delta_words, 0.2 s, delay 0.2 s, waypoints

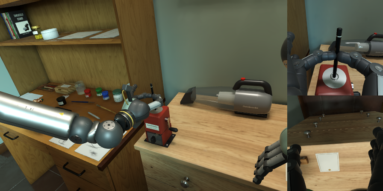R 270 406 288, 0 100 0, -85 0 52, 126, tips 0 -75 145, 23 74 147, 0 74 147, -23 74 147. L -18 323 622, 55 0 83, 83 -3 -55, 0, tips 0 12 129, 23 -78 145, 0 -6 130, -23 -78 145. Camera 518, -7 46 89, 99 16 0

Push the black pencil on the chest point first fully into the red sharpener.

R right 1 L left 1 down 12 near 1 tipleft 1 open 1t500485489i500500500m500524480r500500500
